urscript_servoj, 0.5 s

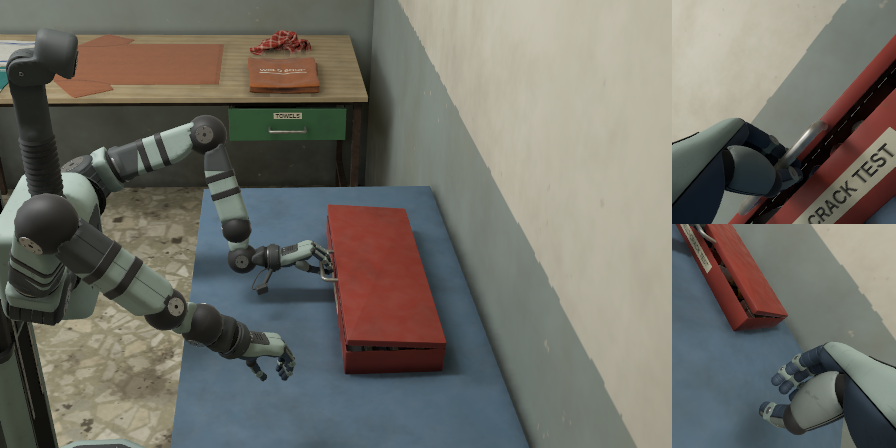R joints 166 29 -19 121 -14 -5 -48, 490 -310 155, 16 7 -99, 93 33 17, 19, tips 12 23 104, 18 55 105, 4 55 106, -11 55 102. L joints 115 10 24 107 7 81 -19, 625 119 82, 80 -1 -60, -60 0 -80, 0, tips 12 -35 104, 17 -44 105, 3 -39 105, -10 -38 102. Torso joints 660. Base. Camera 493 -1407 1132, 8 85 -52, 100 -8 3
servoj([2.9040, 0.5137, -0.3285, 2.1039, -0.2482, -0.0824, -0.8363]) # right
rq_move(194) # right
set_thumb([0.012, 0.023, 0.104]) # right
set_index([0.018, 0.055, 0.105]) # right
set_middle([0.004, 0.055, 0.106]) # right
set_ring([-0.011, 0.055, 0.102]) # right
servoj([1.9995, 0.1758, 0.4238, 1.8690, 0.1194, 1.4134, -0.3325]) # left
rq_move(255) # left
set_thumb([0.012, -0.035, 0.104]) # left
set_index([0.017, -0.044, 0.105]) # left
set_middle([0.003, -0.039, 0.105]) # left
set_ring([-0.010, -0.038, 0.102]) # left
set_torso([0.660])
set_base([0.000, 0.000, 0.0000])

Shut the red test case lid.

set_thumb([0.012, 0.022, 0.104]) # right
set_index([0.017, 0.055, 0.105]) # right
servoj([1.9762, 0.1475, 0.3963, 1.8522, 0.1032, 1.4469, -0.3134]) # left
set_thumb([0.012, -0.038, 0.103]) # left
set_index([0.017, -0.042, 0.104]) # left
set_middle([0.004, -0.039, 0.105]) # left
set_ring([-0.010, -0.039, 0.102]) # left
